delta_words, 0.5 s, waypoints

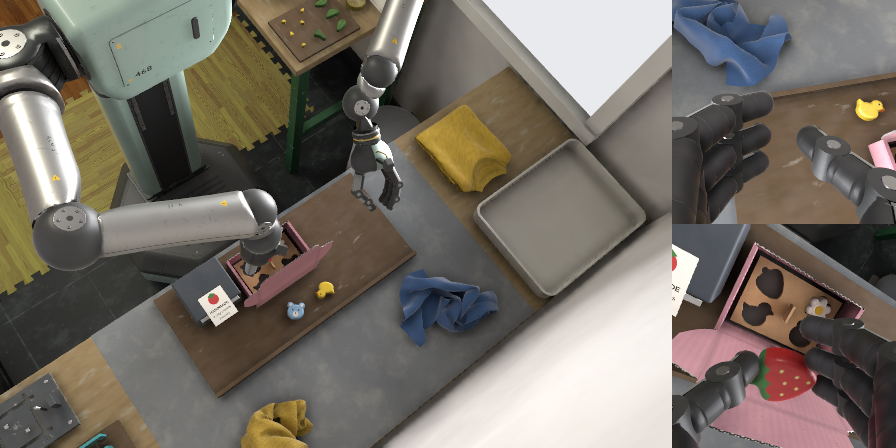R -29 1260 395, -2 99 16, 32 -15 93, 28, tips 0 -25 144, 23 19 146, 0 21 146, -23 25 147. L 236 1272 524, 27 69 -67, -93 0 -38, 16, tips 0 18 145, 23 -16 147, 0 -16 146, -23 -17 147. Base. Camera 1484, 10 93 34, 99 -11 0

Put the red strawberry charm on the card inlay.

R left 17 down 114 away 25 tipaway 3 cw 58 tipleft 11 close 14t500506498i500501501m500498499r500492498 L left 1 near 1 tipaway 0 open 1t500500500i500500500m500500500r500499499 B500500500
